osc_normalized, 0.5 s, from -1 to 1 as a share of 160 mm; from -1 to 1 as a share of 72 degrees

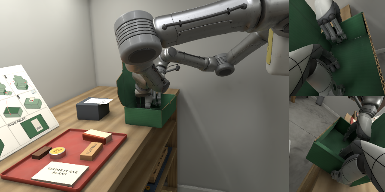R 596 -98 880, 0 2 -100, -10 99 2, 14, tips 18 44 133, 25 73 134, 6 75 134, -11 73 130. L 590 57 868, 0 0 -100, -57 82 0, 43, tips 13 -19 133, 25 -79 134, 6 -78 134, -11 -81 132. Base. Camera 126 950 1226, 45 -85 -26, -89 -46 -4

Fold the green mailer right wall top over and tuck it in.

[0.002, -0.014, 0.000, 0.000, 0.000, 0.000, 1.00, -0.005, 0.013, 0.002, -0.002, -0.007, 0.000, 0.000, -0.006, 0.001, 0.000, 0.000, 0.000, 0.000, 0.000, 0.000, 0.000, 0.000, 0.000, 0.46, 0.000, 0.000, 0.000, 0.000, 0.000, 0.000, 0.000, 0.000, 0.000, 0.000, 0.000, 0.000, 0.000, 0.000, 0.000]
